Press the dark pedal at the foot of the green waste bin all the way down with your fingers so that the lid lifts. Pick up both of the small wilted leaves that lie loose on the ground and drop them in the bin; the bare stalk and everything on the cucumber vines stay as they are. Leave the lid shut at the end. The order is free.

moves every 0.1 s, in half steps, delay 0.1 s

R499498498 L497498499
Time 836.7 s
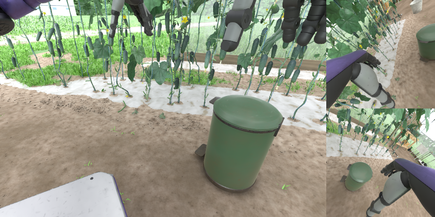C531 R549508340500600500588500548168t526482716i537682718m507683719r478684713l451681680e591428227 L457521483500600500412500452168t526518716i537318718m507317719r478316713l451319680e323502437

R497506499e504552500 L499504498
R497522499e509624504 L499520498e507510512
R497546499e509678511 L499542498498500501500e509528511
R499558498498500501500e501694513 L497554499e511538510
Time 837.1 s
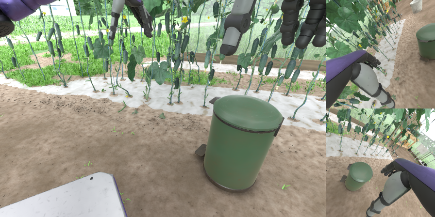C531 R549513340500600500588500548168t526481716i537682718m507683719r478684713l451681680e592450228 L457526482499600500412499452168t526518716i537318718m507317719r478316713l451319680e323507437

R497556499e491688515 L497552499e510538508
R497546499e486664516 L499542498e509534511
R497542499e491624515 L500538500e510532512
R500530500e502570511 L500530500e512528516
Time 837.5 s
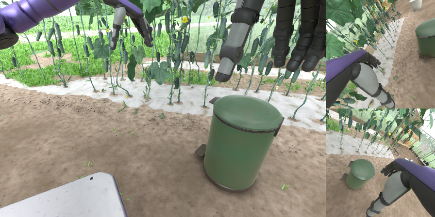C531 R549525340499600500588501548168t526481716i537682718m507683719r478684713l451681680e591484233 L457537483500600500413499452168t526518716i537318718m507317719r478316713l451319680e324518436

R498512501e510530508 L501514497502500499500e512520519
R497496499501500497500e508508502 L499498498e509502518
Le508490516
L500496500
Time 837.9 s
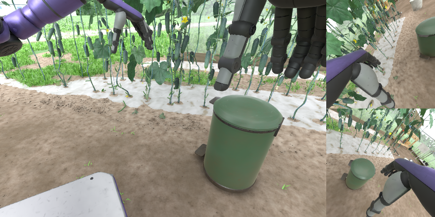C531 R549526340501600501588499548168t526481716i537682718m507683719r478684713l451681680e592486235 L457538483500600501413501452168t526518716i537318718m507317719r478316713l451319680e324522436

hold
hold
Lt506497501i500497499m500499500
Lt553464503i502483493m500487499r500496499
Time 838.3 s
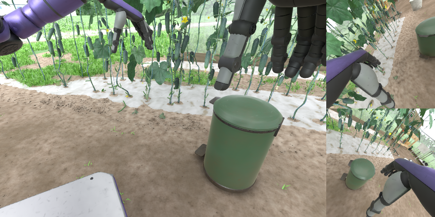C531 R549526340500600500588500548168t526481716i537682718m507683719r478684713l451681680e592486235 L457538483500600500413500452168t528518717i537317718m507317719r478316713l451319680e325521437

Lt596412483i505457477m500468494r498479493l496494496
Lt590368447i508448466m500443480r496464485l489483488
Lt526356421i507457466m501436465r493451472l483470474
Lt470392435i504478479m501465478r494457468l484469470
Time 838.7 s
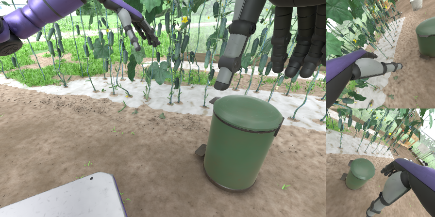C531 R549526340500600500588500548168t526481716i537682718m507683719r478684713l451681680e592486235 L457539483500600500413500451092t637375665i545260683m507252697r473275695l440304670e324522436

Lt466447467i501493492m501483485l490483481
Lt482484491i501495494m500492492r499496497l496496495
Lt496504508i503506506m500526519r500516515l498497497
Lt489517521i504527522m500629534r504587538l503534522
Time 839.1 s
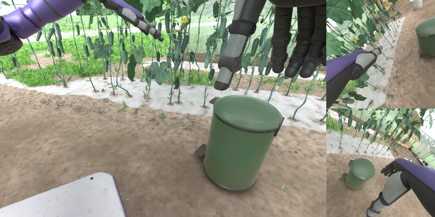C531 R549526340500600500588500548168t526481716i537682718m507683719r478684713l451681680e592486235 L457539483500600500413500451047t602323635i547256678m508243690r470258682l431290656e324522437

Lt477529528i503544531m501684472r510662495l518608520
Lt462530522i502534520m502637403r511649420l529638463
Lt468522510i501517507m501550406r509573398l521592415
Lt482506498i501506501r502513442l514526434
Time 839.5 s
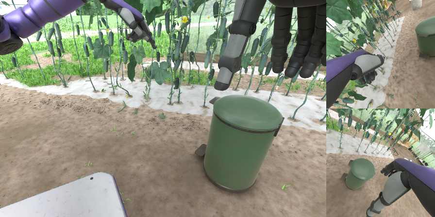C531 R549526340500600500588500548168t526481716i537682718m507683719r478684713l451681680e592486235 L457539483499600500413500451000t562357665i550304712m509430624r483435624l459437624e325521437

Lt496505500i500504501m500500489r500500484l503500477
Lt501505503m500500496r500499492l501498492
R491498489e505498485 L506502491500502500500t501505503i500501500r500500496l501499497
R478498465e512480474 L524510478498506501500t499502501r500499496l500499497
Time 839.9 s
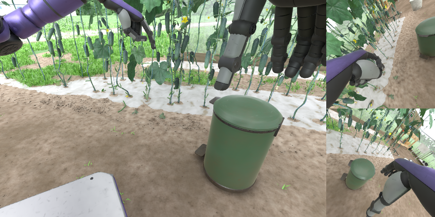C531 R548526339500600500588500548168t526481716i537682718m507683719r478684713l451681680e592485235 L458539482500600500412500452000t558363666i550308713m509430612r483434604l462435598e325521437

R466496443e516468466 L539516464497510499500l500499498
R459498431e520450464 L548522456497514499500
R460498433e521434463 L553526450497516499500
R467496445e517436470 L561528443498516497500
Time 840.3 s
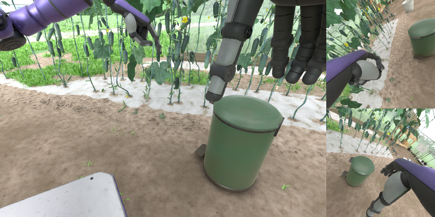C531 R540526326502600503588497548168t526481716i537682718m507683719r478684713l451681680e596473229 L468545473496600498408496461000t557363665i550308712m509430612r483434603l462434596e329516443

R478496462e511456476 L568530438497516495500
R489498483e506484484 L571532436496518493500
Re502500489 L571532436495518492500e545506523
R498498501 L566534437494518490500e548526512
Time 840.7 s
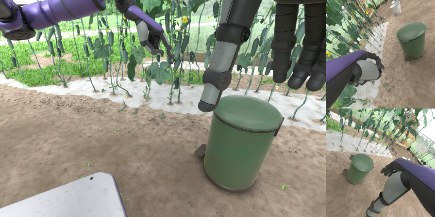C531 R538526321501600502588498548168t526481716i537682718m507683719r478684713l451681680e597466227 L483553459493600496404492474000t557363665i550308712m509430612r483434603l462434596e338508453

R497498499 L568538438494516487500e553544502
L566546439494514487500e556564491
L564556441495514489500e556578481
L561566443495512489500
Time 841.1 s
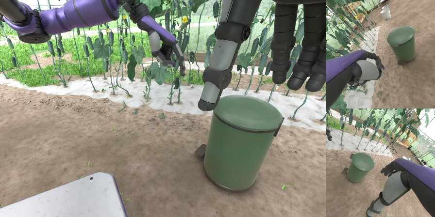C531 R538526320501600500588499548168t526481716i537682718m507683719r478684713l451681680e597466228 L497564446492599493401491486000t557363665i550308712m509430612r483434603l462434596e352517455

L557572448495510489500
L549580455496508490500
L543586459497506492500
L536590463497504492500
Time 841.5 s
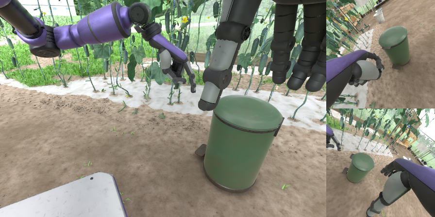C531 R538526320501600500588499548168t526481716i537682718m507683719r478684713l451681680e597466228 L509582436492599491401492494000t557363665i550308712m509430612r483434603l462434596e362530450

L530594469500502493500
L526598474
L521600477
L519600478
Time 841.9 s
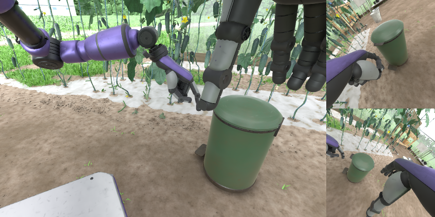C531 R538526320501600500588499548168t526481716i537682718m507683719r478684713l451681680e597466228 L515604430492599490400492495000t557363665i550308712m509430612r483434603l462434596e367541442

L519598478
L520600480
L519600481
L518600479
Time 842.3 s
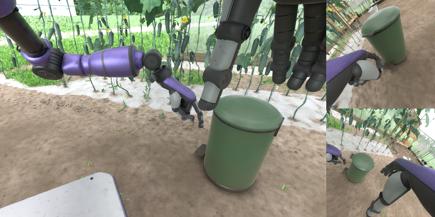C531 R538526320501600500588499548168t526481716i537682718m507683719r478684713l451681680e597466227 L520626426493599490400492495000t557363665i550308712m509430612r483434603l462434596e370550434

L518600479
L515598483
L509592487
L498582494
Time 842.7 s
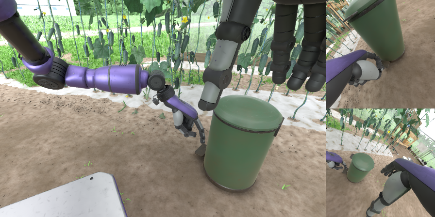C531 R538526320500600500588499548168t526481716i537682718m507683719r478684713l451681680e597466227 L523648423493599490400492495000t557363665i550308712m509430612r483434603l462434596e375558426

L489572498
L480560498
L470560498
L469564496i498504502
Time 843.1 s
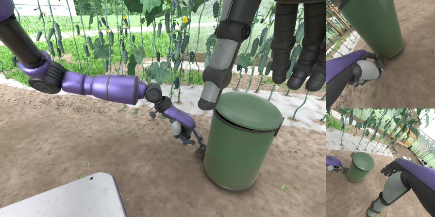C531 R538526320500600500588499548168t526481716i537682718m507683719r478684713l451681680e597466227 L522659422501600490400500495000t557363666i552302710m509430612r483434603l462434596e370559422

L472558497
L480544498
Li497511505
hold
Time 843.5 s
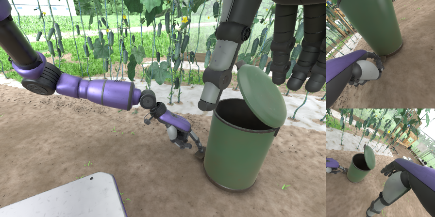C531 R538526320500600500588500548168t526481716i537682718m507683719r478684713l451681680e597467227 L520664422503599490400503494000t557363666i553295707m509430612r483434603l462434596e368560420

Li496514506
Li496516507
Li496518507
R497496499 Li497519507
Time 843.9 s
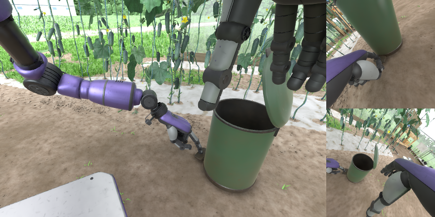C531 R538526320500600500588500548168t526481716i537682718m507683719r478684713l451681680e597467227 L519665422501600490400500495000t557363666i551299709m509430612r483434603l462434596e369560420

Li497521507
R497498499 Li497521507
Li497520507
Li497519507
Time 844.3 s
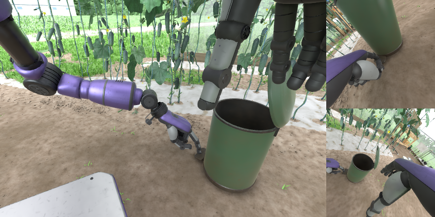C531 R537526320500600500588500548168t526481716i537682718m507683719r478684713l451681680e597466228 L520664422501600490400501494000t557363666i550307712m509430612r483434603l462434596e369560420

hold
L493500500i498517505
L497474502
L508444505
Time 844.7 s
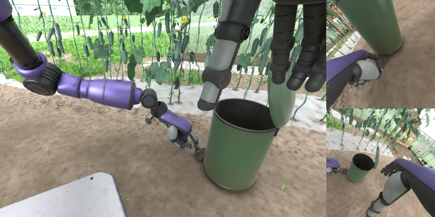C531 R537526320500600500588500548168t526481716i537682718m507683719r478684713l451681680e597467228 L519662422499600491400499494000t557363666i548323717m509430612r483434603l462434596e368560421

R497496499 L519416507500502507500i500499500
L518412510500504496500i501495499
L512426511501506483500i502487496e484484515
L505446511500508474500i502487496e464484511
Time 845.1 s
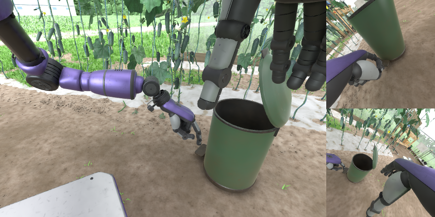C531 R537526320500600500588500548168t526481716i537682718m507683719r478684713l451681680e597466228 L523645425504600492400504497000t557363666i549318716m509430612r483434603l462434596e366556426

L504456510497510469500e458478512
L500464512499508468500i501496499e461472517
R497498499500500500500 L502466511497508466500e467466526
L501472509498508471500e478464533
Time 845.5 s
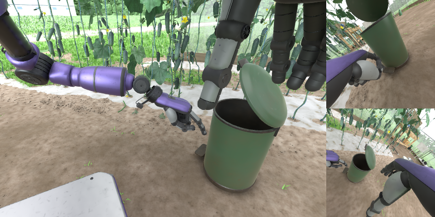C531 R537526320500600500588500548168t526481716i537682718m507683719r478684713l451681680e597466228 L525635426528596491404528504000t557363666i551308713m509430612r483434603l462434596e355549429

L499478510499504477500
L501478509499504479500e499470532
L500482507498504482500e502478522
L501486509498504485500e502500499
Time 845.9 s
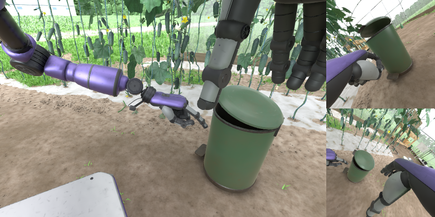C531 R537526320500600500588500548168t526481716i537682718m507683719r478684713l451681680e597466228 L526631428543590490411544508000t557363666i551308713m509430612r483434603l462434596e351542436

L502484506498504485500e501524476
L503484505499502487500e501546452
L503486505500502486500e500558433
L503480505500504481500e506570416
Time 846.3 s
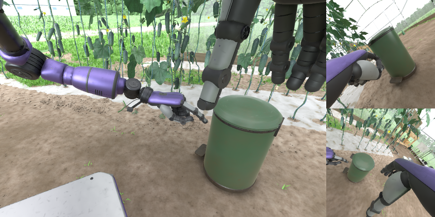C531 R537526320500600500588500548168t526481716i537682718m507683719r478684713l451681680e597466228 L527627429553584488416554511000t557363666i551308713m509430612r483434603l462434596e348549426

L505474508498504475500e515576400
L509466504498504475500e524566414
L522448493501504478500e529546444
L527442483500502486500e523520481
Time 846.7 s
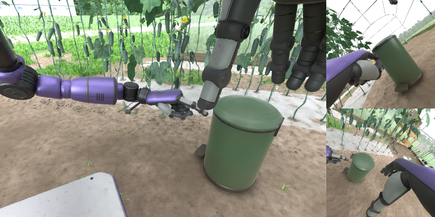C531 R537526320500600500588500548168t526481716i537682718m507683719r478684713l451681680e597467228 L531618429567573485429568515000t557363666i551308713m509430612r483434603l462434596e350562408

L526446481500500493500e516502506
L518450487e507490522
L507448493e500484531
L502440496e498482527
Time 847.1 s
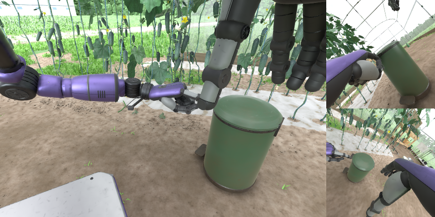C531 R537526320500600500588500548168t526481716i537682718m507683719r478684713l451681680e597466228 L535608426569571486430570515000t557363666i551308713m509430612r483434603l462434596e350561410

L503438498498500494500e501488521
L510436494497502492500i500499499e508494516
L516434485497502492500
L525424480499500491500i500497498
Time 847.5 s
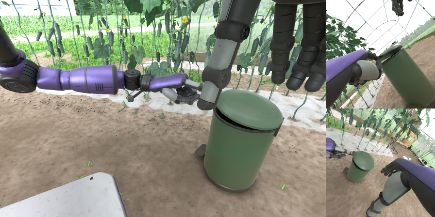C531 R537526320500600500588500548168t526481716i537682718m507683719r478684713l451681680e597467228 L537593424571569485433573514000t557363666i550310713m509430612r483434603l462434596e348556417

L531418474499500491500
L537418469498502489500i501497499e531496523
L541422464498502489500
L546426461498500489500
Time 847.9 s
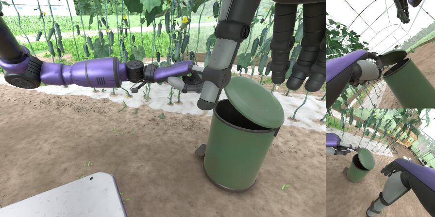C531 R537526320500600500588500548168t526481716i537682718m507683719r478684713l451681680e597466228 L546575418575564484438577513000t557363666i550308712m509430612r483434603l462434596e352553424

L550432456498500489500
L553438452500500488500
L556442450500502488500e563510514
L561448447500502488500e571512512
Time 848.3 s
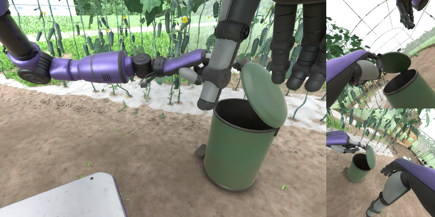C531 R537526320500600500588500548168t526481716i537682718m507683719r478684713l451681680e597466228 L558561407579558483443581512000t557363666i550307712m509430612r483434603l462434596e362550432

L565454445498500489500e577516506
L564460443498500489500e578520496
L562466444500502488500e578532481
L562472444499502491500e577544465
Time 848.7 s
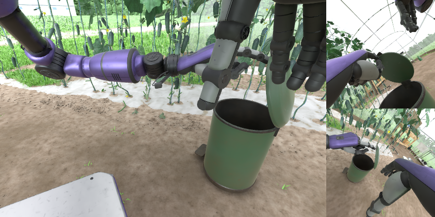C531 R537526320500600500588500548168t526481716i537682718m507683719r478684713l451681680e597466228 L573553396583552482449585511000t557363666i551307712m509430612r483434603l462434596e377549436

L558482446499500491500e574546456
L560484448499500491500
L552490448497500492500
L540490465i500501501
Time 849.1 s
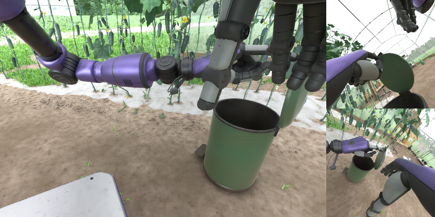C531 R537526320500600500588500548168t526481716i537682718m507683719r478684713l451681680e597466228 L586550386586547482454588510000t557363666i551307712m509430612r483434603l462434596e390557429

L527496468498500497500e536542442
L515490490501498497500
L490500499499496503500e504478528
L478496518500492504500e493456552
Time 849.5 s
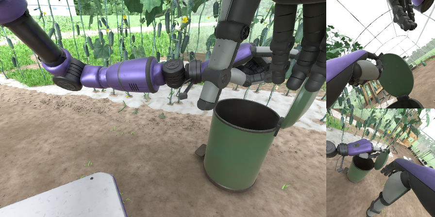C531 R537526320500600500588500548168t526481716i537682718m507683719r478684713l451681680e597466228 L589550383587547483454588508000t557363666i551307713m509430612r483434603l462434596e394555430

L472500523502494506500e492446562
L465504531501492509500e487434570
L452510544501488513500e477420576
L440506552501486516500e470418569
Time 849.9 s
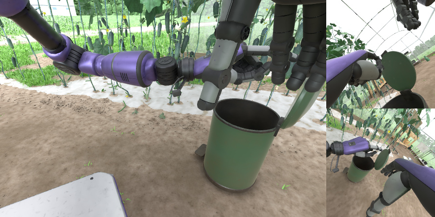C531 R537526320500600500588500548168t526481716i537682718m507683719r478684713l451681680e597466228 L580552390585552490448585504000t557363666i551308713m509430612r483434603l462434596e389540446

L433510559503484519500e465414565
L431514563504482521500e464418556
L430514565502482522500e465424546
L434512563501484521500
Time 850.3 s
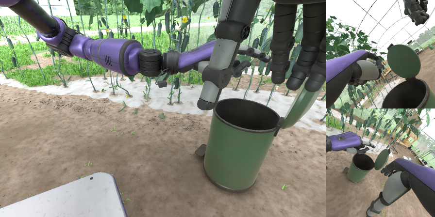C531 R537526320500600500588500548168t526481716i537682718m507683719r478684713l451681680e597466228 L565555405577563502437577495000t557363666i551308713m509430612r483434603l462434596e378523458

L443510555502486518500
L456508542502488515500
L477504524
L494500506502498503500
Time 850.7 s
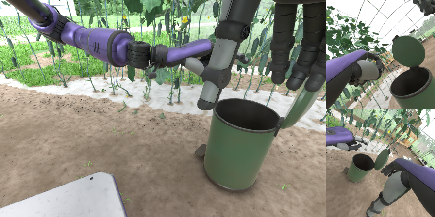C531 R537526320500600500588500548168t526481716i537682718m507683719r478684713l451681680e597466228 L555557414571570508431571490000t557363666i551308713m509430612r483434603l462434596e372513462

hold
hold
hold
hold
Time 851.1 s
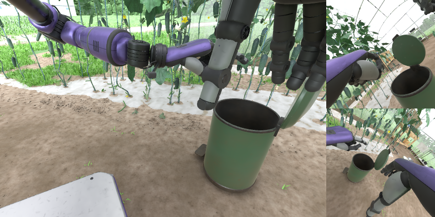C531 R537526320500600500588500548168t526481716i537682718m507683719r478684713l451681680e597466228 L555557414570570509430571490000t557363666i551308713m509430612r483434603l462434596e372513462

hold
L497496499
hold
hold
